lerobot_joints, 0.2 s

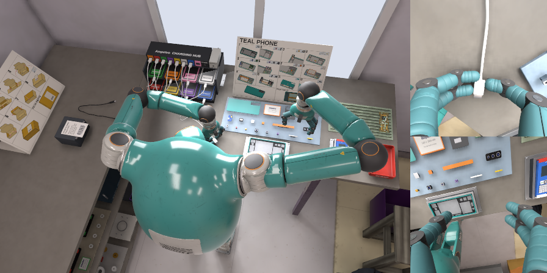R joints 83 102 -77 126 -78 79 -38, 329 -370 194, -1 0 -100, -19 -98 0, 85, tips 0 -51 146, 12 50 147, -12 50 147. L joints 72 27 -80 110 -115 82 57, 307 -15 0, 0 -5 -100, 76 -65 4, 11, tips 0 17 130, 12 -7 131, -12 -15 131. Torso joints 486. Base. Camera -357 -240 1348, 44 18 -88, 21 -97 -9
{"right_j1.pos": 82.9, "right_j2.pos": 102.4, "right_j3.pos": -76.9, "right_j4.pos": 125.9, "right_j5.pos": -78.3, "right_j6.pos": 79.0, "right_j7.pos": -37.9, "right_grip.pos": 67, "right_thumb_x.pos": 0.0, "right_thumb_y.pos": -51.3, "right_thumb_z.pos": 145.6, "right_index_x.pos": 11.5, "right_index_y.pos": 50.4, "right_index_z.pos": 146.7, "right_middle_x.pos": -11.5, "right_middle_y.pos": 50.5, "right_middle_z.pos": 146.9, "left_j1.pos": 71.7, "left_j2.pos": 27.4, "left_j3.pos": -80.5, "left_j4.pos": 110.3, "left_j5.pos": -114.9, "left_j6.pos": 82.5, "left_j7.pos": 56.7, "left_grip.pos": 9, "left_thumb_x.pos": 0.0, "left_thumb_y.pos": 17.3, "left_thumb_z.pos": 130.0, "left_index_x.pos": 11.5, "left_index_y.pos": -6.6, "left_index_z.pos": 130.6, "left_middle_x.pos": -11.5, "left_middle_y.pos": -14.7, "left_middle_z.pos": 130.6, "t1.pos": 485.6, "forward.pos": 0.0, "left.pos": 0.0, "turn_left.pos": 0.0}

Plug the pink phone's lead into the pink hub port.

{"right_j1.pos": 82.9, "right_j2.pos": 102.5, "right_j3.pos": -76.9, "right_j4.pos": 126.0, "right_j5.pos": -78.3, "right_j6.pos": 79.0, "right_j7.pos": -37.9, "right_grip.pos": 67, "right_thumb_x.pos": 0.0, "right_thumb_y.pos": -51.2, "right_thumb_z.pos": 145.0, "right_index_x.pos": 11.5, "right_index_y.pos": 50.1, "right_index_z.pos": 146.8, "right_middle_x.pos": -11.5, "right_middle_y.pos": 50.1, "right_middle_z.pos": 147.0, "left_j1.pos": 72.5, "left_j2.pos": 27.9, "left_j3.pos": -79.6, "left_j4.pos": 111.4, "left_j5.pos": -113.8, "left_j6.pos": 83.3, "left_j7.pos": 57.1, "left_grip.pos": 0, "left_thumb_x.pos": 0.0, "left_thumb_y.pos": 6.1, "left_thumb_z.pos": 123.9, "left_index_x.pos": 11.5, "left_index_y.pos": -1.3, "left_index_z.pos": 126.6, "left_middle_x.pos": -11.5, "left_middle_y.pos": -6.6, "left_middle_z.pos": 126.6, "t1.pos": 485.6, "forward.pos": 0.1, "left.pos": 0.0, "turn_left.pos": 0.0}
